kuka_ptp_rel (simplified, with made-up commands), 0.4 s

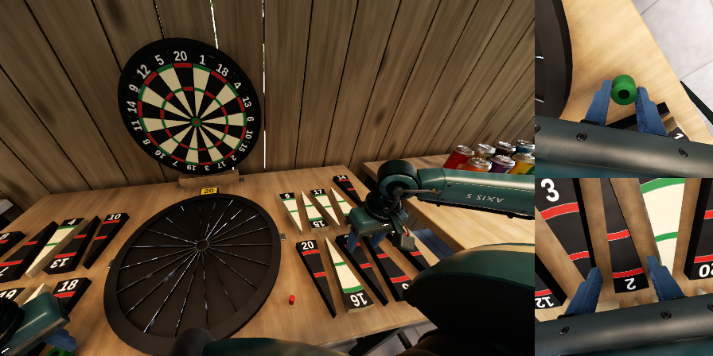R joints 41 95 -50 136 -94 81 -128, 284 -353 866, 0 -1 -100, 17 99 -1, 57. L joints 87 80 -100 135 -100 81 -94, 307 298 838, 0 0 -100, -50 87 0, 30. Torso joints 330. Base. Camera 112 -30 1274, 76 -28 -59, -34 -94 0

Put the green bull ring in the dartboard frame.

R: PTP_REL {A1 -0.31, A2 -0.14, A3 0.31, A4 -0.15, A5 0.00, A6 0.08, A7 -0.04}
L: PTP_REL {A1 9.70, A2 -9.91, A3 2.68, A4 -2.62, A5 10.77, A6 6.62, A7 12.97}
L: GRIP(0.0)
